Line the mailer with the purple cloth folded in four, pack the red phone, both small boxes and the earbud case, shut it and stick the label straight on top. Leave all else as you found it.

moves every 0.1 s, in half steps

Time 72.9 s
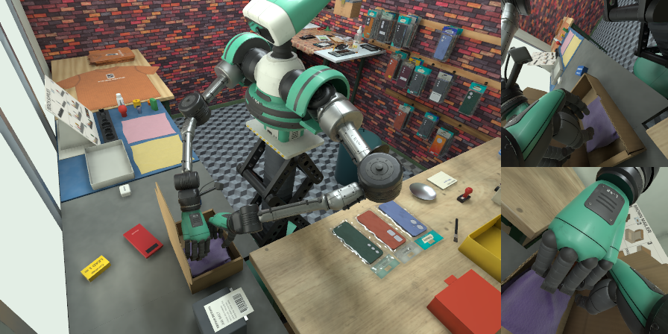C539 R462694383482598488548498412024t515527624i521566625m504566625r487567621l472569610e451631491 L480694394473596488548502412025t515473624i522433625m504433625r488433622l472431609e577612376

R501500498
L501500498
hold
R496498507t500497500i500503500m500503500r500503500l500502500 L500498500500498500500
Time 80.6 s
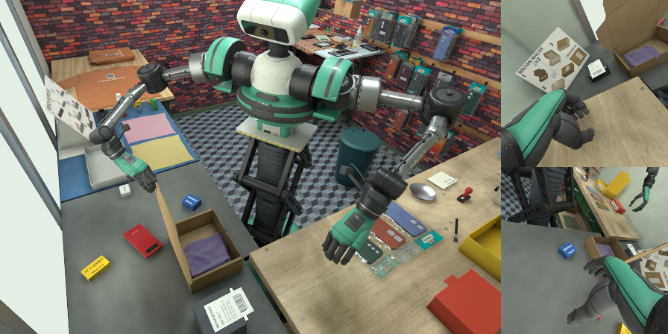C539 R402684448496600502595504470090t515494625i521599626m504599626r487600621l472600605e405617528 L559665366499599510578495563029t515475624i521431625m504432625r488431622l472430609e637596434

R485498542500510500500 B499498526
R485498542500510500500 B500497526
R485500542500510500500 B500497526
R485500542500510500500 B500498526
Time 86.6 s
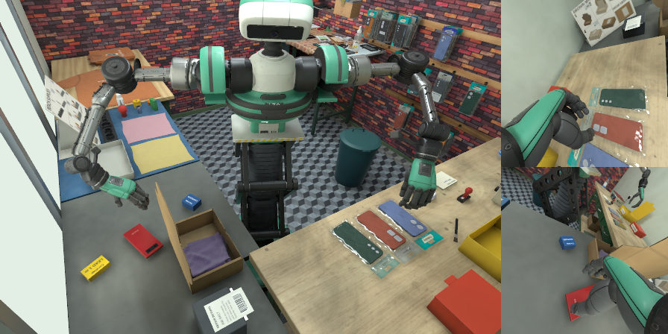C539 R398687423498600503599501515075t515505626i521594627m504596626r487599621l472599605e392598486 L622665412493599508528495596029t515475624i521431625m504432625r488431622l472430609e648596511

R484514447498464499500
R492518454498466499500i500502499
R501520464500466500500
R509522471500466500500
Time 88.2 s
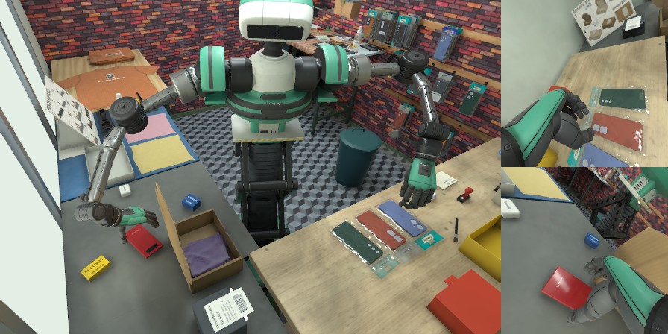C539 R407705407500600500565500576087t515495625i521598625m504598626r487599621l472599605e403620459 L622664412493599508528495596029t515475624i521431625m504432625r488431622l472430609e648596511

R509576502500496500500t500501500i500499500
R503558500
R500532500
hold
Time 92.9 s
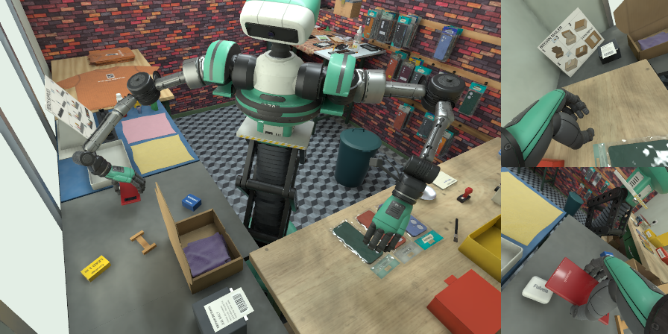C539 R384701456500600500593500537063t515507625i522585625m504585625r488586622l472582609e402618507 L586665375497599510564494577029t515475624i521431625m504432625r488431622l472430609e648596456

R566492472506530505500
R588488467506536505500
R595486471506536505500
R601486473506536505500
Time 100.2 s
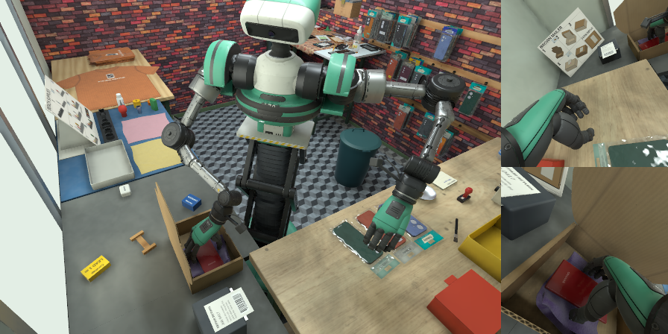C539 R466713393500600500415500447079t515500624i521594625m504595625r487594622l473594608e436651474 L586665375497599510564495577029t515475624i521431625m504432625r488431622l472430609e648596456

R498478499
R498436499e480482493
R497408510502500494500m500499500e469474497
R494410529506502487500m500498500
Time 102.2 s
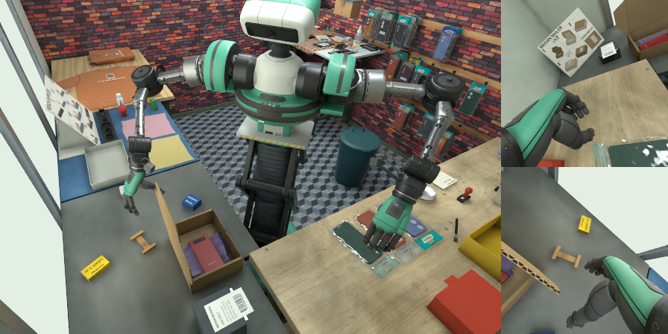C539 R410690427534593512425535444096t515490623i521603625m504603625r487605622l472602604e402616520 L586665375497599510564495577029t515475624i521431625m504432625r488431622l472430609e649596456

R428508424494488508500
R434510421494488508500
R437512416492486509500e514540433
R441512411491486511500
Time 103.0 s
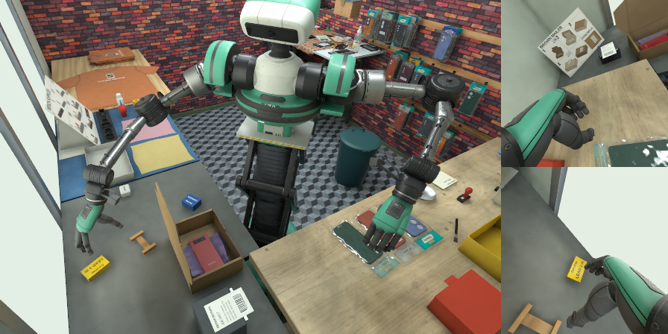C539 R384695391517598508436517425096t515490623i521603625m504604625r487605622l472602604e410632491 L586665375497599510564495577029t515475624i521431625m504432625r488431622l472430609e648596456

R470522415487484525500
R480522431485484527500
R491518455488486524500
R497508479
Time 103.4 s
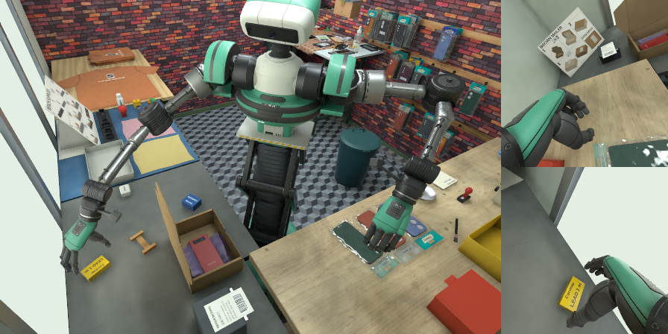C539 R380699378501600501443501418096t515490623i521603625m504604625r487605622l472602604e417634479 L586665375497599510564494577029t515475624i521431625m504432625r488431622l472430609e649596456

hold
hold
hold
hold
hold
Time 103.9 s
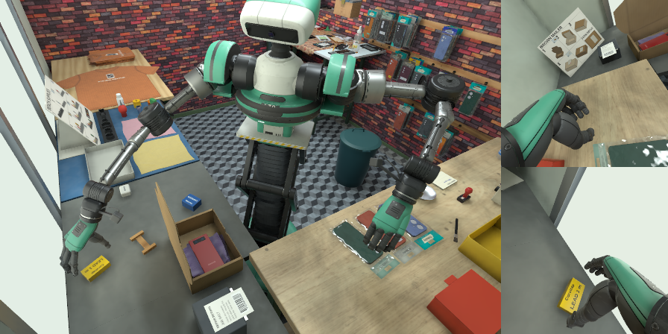C539 R380699378500600500442500418096t515490623i521603625m504604625r487605622l472602604e417634478 L586665375497599510564494577029t515475624i521431625m504432625r488431622l472430609e649596456

hold
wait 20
R493536502500502500500t500501501i500499501m500499500r500498500l500501500
R487572502500504500500r500499500
R493580502
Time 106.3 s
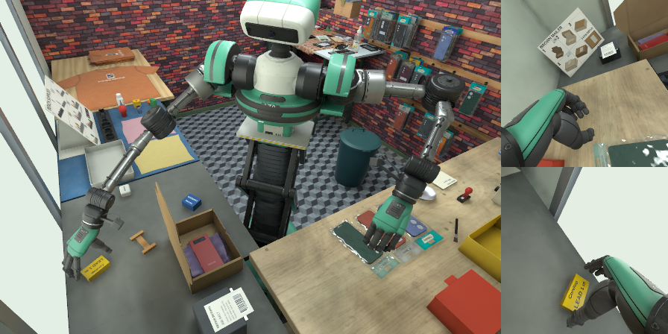C539 R378709379500600500441501419096t515491624i521603625m504603625r487603622l472602603e420636475 L586665375497599510564495577029t515475624i521431625m504432625r488431622l472430609e649596456

R497562500
R500534500
R500510500
hold
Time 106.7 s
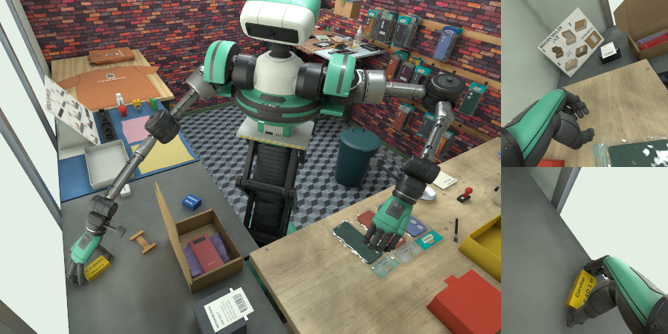C539 R378715378500600500441500419096t515491624i521602625m504603625r487604622l472602603e424638471 L586665375497599510564495577029t515475624i521431625m504432625r488431622l472430609e648596456

Rt500503500i500499500m500496500r500498500
Rt500509500i500494500m500491500r500492500l500496502
Rt500512500i500489500m500487500r500489500l500493503
Rt500512500i500489500m500487501r500489500
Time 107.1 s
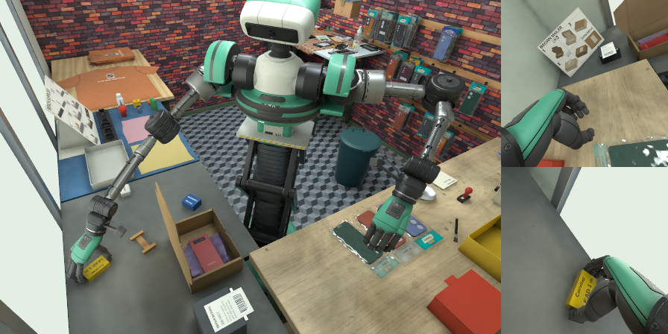C539 R378715378500600500441500419076t515501624i521593626m504593625r487594622l472597606e424638471 L586665375497599510564494577029t515475624i521431625m504432625r488431622l472430609e649596456

Rt500510500i500490500m500489501r500489500l500495502
Rt500501500i500496500m500500501r500496500l501493503
Rt500505500i500501500m500500499r501500500l501493503
Rt500511500i499500500m500500499r500501500
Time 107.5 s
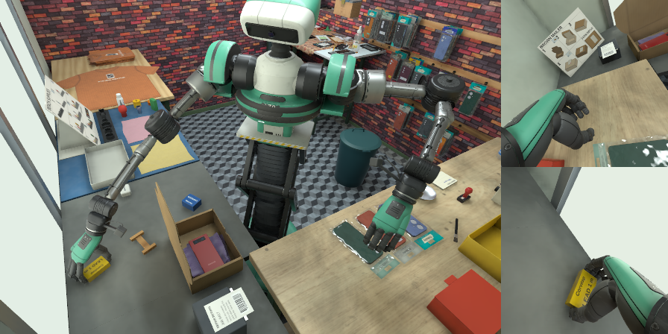C539 R378715379500600500441500419072t515503624i521590626m504590625r488590622l473590609e424638471 L586665375497599510564495577029t515475624i521431625m504432625r488431622l472430609e649596456

Rt500516500i500497500m500498500l500497501
Rt500514500i500495500m500496500
Ri500493500m500495500r500498500
Rt499512500l500499500
hold
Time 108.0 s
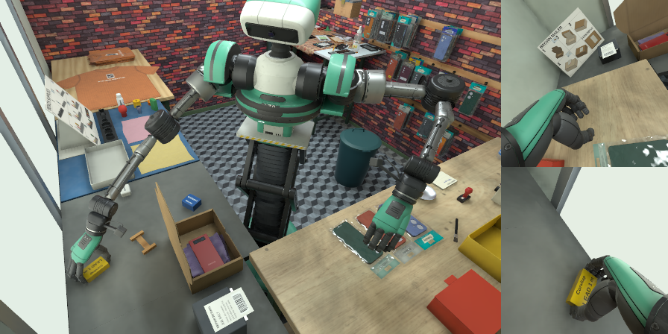C539 R378715379500600500441500419070t516506624i521591625m504591625r487591622l473588609e424638471 L586665375497599510564495577029t515475624i521431625m504432625r488431622l472430609e649596456

hold
R501472508503504497500
R503446521505506494500e458486543
R507434548509510489500
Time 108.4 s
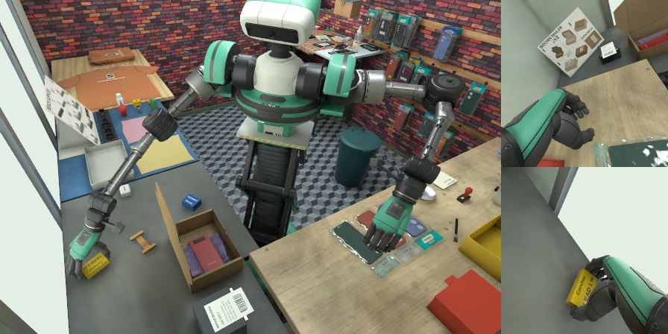C539 R378710380502600502439502421070t515506624i521590625m504590625r487591622l473587609e420637476 L586665374497599510564494577029t515475624i521431625m504432625r488431622l472430609e648596456

R515442573512514486500
R522452589512516486500
R529462595512514486500
R535468598510512488500
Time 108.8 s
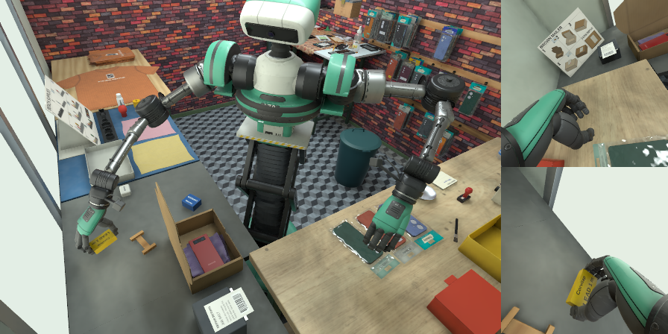C539 R383700397511599508432514428070t515505624i521590625m504590625r487591622l473587609e410633494 L586665375497599510564494577029t515475624i521431625m504432625r488431622l472430609e648596456

R541472597509510489500
R549476594509510492500
R555478590509510492500e476448572
R563480587509510492500
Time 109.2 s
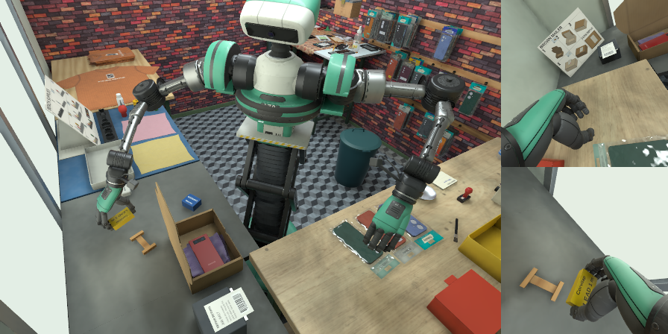C539 R393694417518598512428521434070t515506624i521590625m504590625r487591622l473587609e404625511 L586665375497599510564494577029t515475624i521431625m504432625r488431622l472430609e648596456

R569482582508512494500
R577486576508512494500
R582486567507510495500
R591488553507510498500
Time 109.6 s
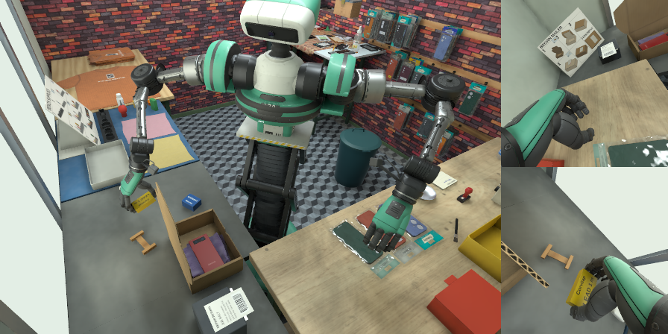C539 R409691432522596515424526441070t515506624i521590625m504590625r487591622l473587609e402614521 L586665375497599510564494577029t515475624i521431625m504432625r488431622l472430609e648596456

R600490540507512498500
R604492522506510500500
R605494502503508503500
R604496483500506503500
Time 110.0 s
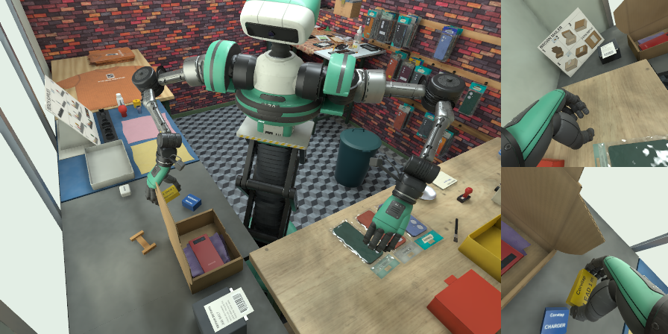C539 R431690437523596516419528448070t515506624i521590625m504590625r487591622l473587609e403620519 L586665375497599510564495577029t515475624i521431625m504432625r488431622l472430609e648596456

R599498466500504503500e528584432
R594502451497502503500e539582420
R587502437496500505500e548576412
R579504428496500505500e555566407
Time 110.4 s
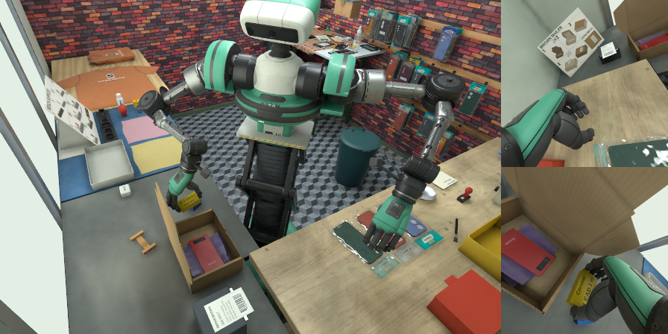C539 R450690427520597514417525449070t515506624i521590625m504590625r487591622l473587609e411637503 L586665375497599510564494577029t515475624i521431625m504432625r488431622l472430609e648596456

R570504420495500506500e557552407
R561504412494498508500e560538410
R555504407492498509500e562524414
R547506407492500509500e562512417
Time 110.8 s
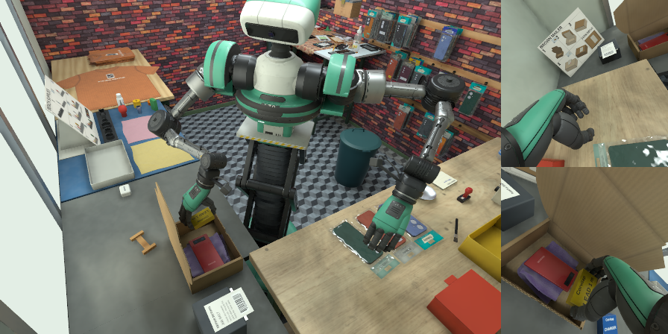C539 R463691409515598511417518448070t515506624i521590625m504590625r487591622l473587609e423646483 L586664375497599510564495577029t515475624i521431625m504432625r488431622l472430609e648596456

R541508404491500511500
R534510401490498512500
R527516405487498515500
R518540429488498514500
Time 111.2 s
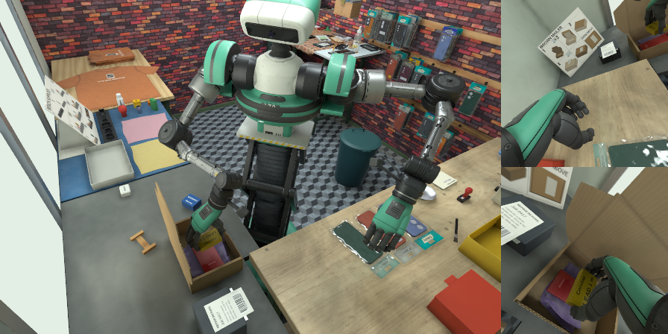C539 R471693388505600505416507446070t515506624i521590625m504590625r487591622l473587609e437646468 L586665375497599510564494577029t515475624i521431625m504432625r488431622l472430609e648596456

R510560457491500511500
R501546480492500506500
hold
hold
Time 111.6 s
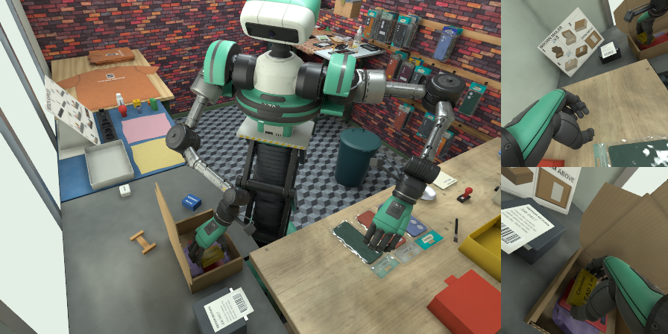C539 R472701382500600500416500446070t515506624i521590625m504590625r487591622l473587609e442648465 L586665375497599510564494577029t515475624i521431625m504432625r488431622l472430609e649596456

hold
hold
hold
R503522500
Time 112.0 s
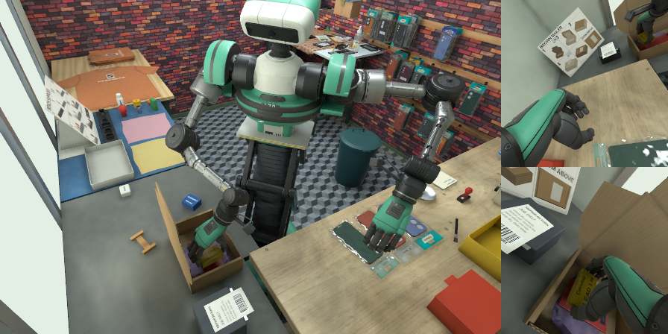C539 R472701382500600500416500446070t515506624i521590625m504590625r487591622l473587609e442648465 L586665375497599510564494577029t515475624i521431625m504432625r488431622l472430609e648596456

R504540501e508506499
R503540503
R502526501
R502514501
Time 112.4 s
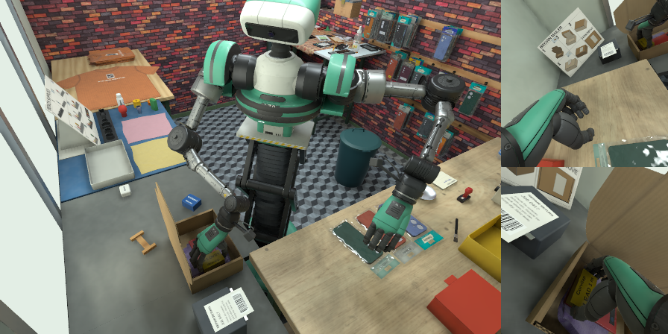C539 R472709382500600500416500446070t515506624i521590625m504590625r487591622l473587609e444649465 L586665375497599510564494577029t515475624i521431625m504432625r488431622l472430609e648596456

hold
R500500500
hold
Rt499509500i500496501m500496500
Rt500503500i500499500m500499500r500499500
Rt500499500i500501500m500501500r500501500
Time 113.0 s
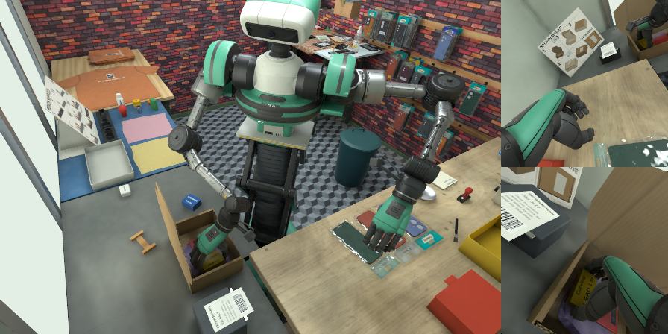C539 R472709382500600500416500446070t515505624i521591626m504591625r487591622l473587609e444649465 L586665375497599510564494577029t515475624i521431625m504432625r488431622l472430609e649596456

Rt500499500i500501500m500501500r500502500l500502500
Rt500499500i500502500m500502500r500503500l501500500
Rt500498500i500502500m500503500r500503500l500502500
Rt500493500i500505500m500506500r500505500l500507498
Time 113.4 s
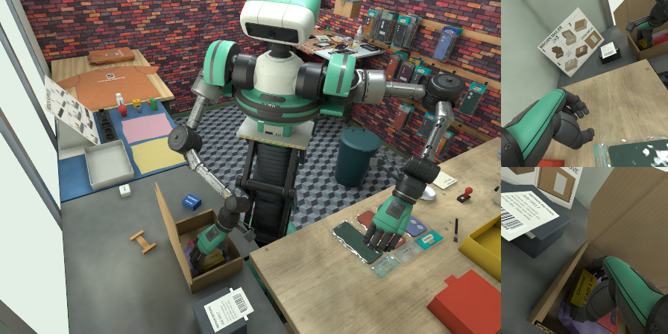C539 R472709382500600500416500446075t515503624i521593625m504593625r487593622l473588609e444649465 L586665375497599510564495577029t515475624i521431625m504432625r488431622l472430609e648596456

Rt500494500m500504500r500503500l499509497
Ri500502500m500502500
Rl499504498
hold
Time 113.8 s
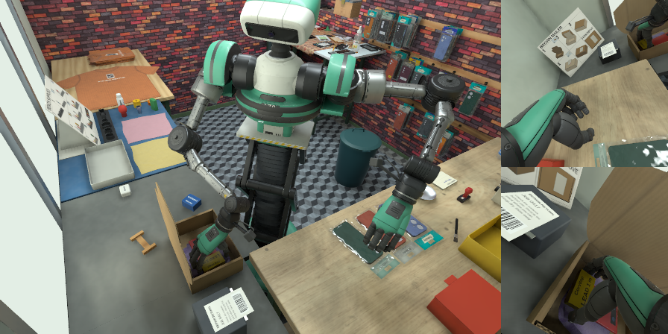C539 R472709382500600500416500446085t515497624i521597625m503597625r487596622l472596607e444649465 L586665375497599510564495577029t515475624i521431625m504432625r488431622l472430609e648596456

hold
R500464500
R500430500500496500500
R500434503501484498500
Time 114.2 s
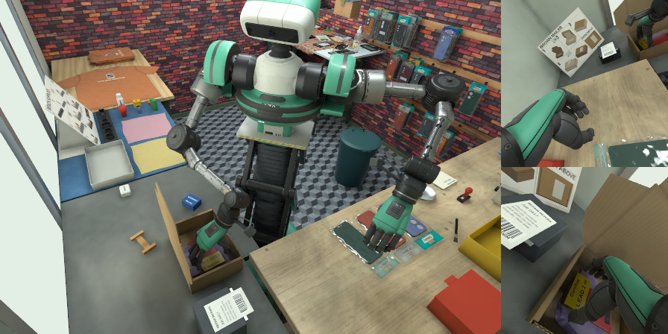C539 R473702382500600499416500445085t515497624i521596625m503597625r487596622l473594607e442648465 L586665375497599510564494577029t515475624i521431625m504432625r488431622l472430609e648596456

R498462509501472498500
R497480510501464498500
R498490512501462498500e459484521
R497492516501464498500e458484522
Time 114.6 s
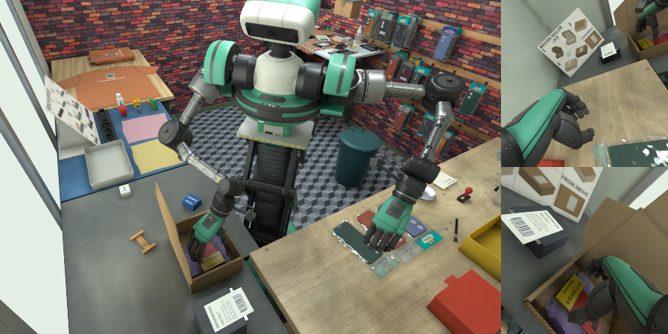C539 R472697384501600501432501427085t515497624i521596625m503597625r487596622l473594607e434645469 L586665375497599510564495577029t515475624i521431625m504432625r488431622l472430609e648596456

R496492520501464498500
R495496525501464498500
R494494526500464497500
R491494529500464497500
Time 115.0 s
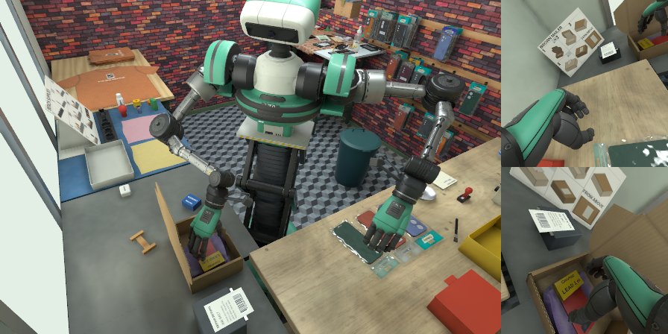C539 R471695389501600501453502412085t515497624i521596625m503597625r487596622l473594607e426643475 L586665375497599510564494577029t515475624i521431625m504432625r488431622l472430609e648596456

R490494533501464498500
R488494537501464498500
R488496539500464497500
R486496541500464497500
